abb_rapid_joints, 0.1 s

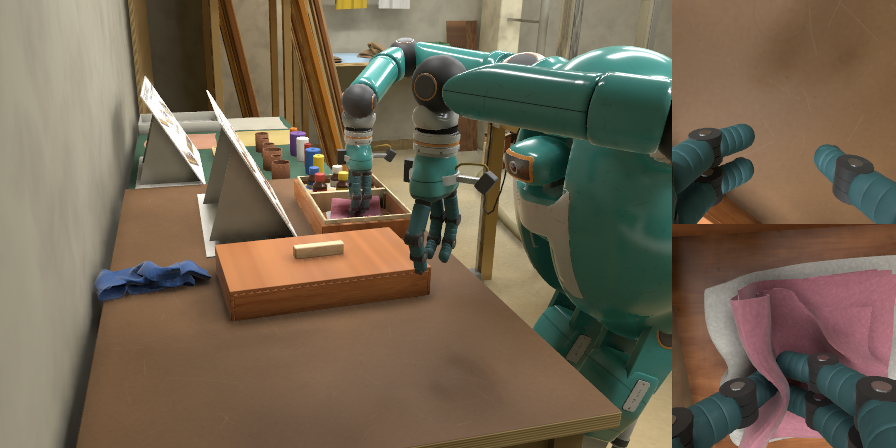R joints 83 82 -73 121 90 -79 -31, 406 -280 43, 0 -1 -100, 1 100 -1, 0, tips 0 -12 143, 12 3 145, -12 2 146. L joints 96 78 -68 110 -79 92 99, 451 257 152, 1 0 -100, 71 70 0, 36, tips 0 27 145, 12 -26 147, -12 -26 146. Torso joints 454. Base. Camera 770 1031 502, -22 -91 -34, -97 23 0
T_ROB_R: MoveAbsJ [83.1,82.3,-72.9,120.9,89.6,-78.7,-31.4], vmax, fine, tool0;
T_ROB_R: g_MoveTo 0.0;
T_ROB_R: Set_thumb [0.0,-11.7,143.3];
T_ROB_R: Set_index [11.5,3.4,144.7];
T_ROB_R: Set_middle [-11.5,2.2,145.9];
T_ROB_L: MoveAbsJ [96.0,78.0,-67.7,110.4,-79.3,91.6,99.4], vmax, fine, tool0;
T_ROB_L: g_MoveTo 36.3;
T_ROB_L: Set_thumb [0.0,27.3,145.3];
T_ROB_L: Set_index [11.5,-26.0,146.7];
T_ROB_L: Set_middle [-11.5,-26.2,146.4];
Set_torso [454.5];
Set_base [0.0,0.0,0.0];

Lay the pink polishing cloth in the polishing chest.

T_ROB_R: MoveAbsJ [83.0,82.7,-72.8,120.9,89.6,-78.6,-31.7], vmax, fine, tool0;
T_ROB_R: g_MoveTo 39.3;
T_ROB_R: Set_thumb [0.0,-31.7,145.3];
T_ROB_R: Set_index [11.5,30.4,145.7];
T_ROB_R: Set_middle [-11.5,25.4,146.5];
T_ROB_L: g_MoveTo 36.2;
T_ROB_L: Set_thumb [0.0,27.5,145.2];
T_ROB_L: Set_index [11.5,-26.6,146.8];
T_ROB_L: Set_middle [-11.5,-26.6,146.3];
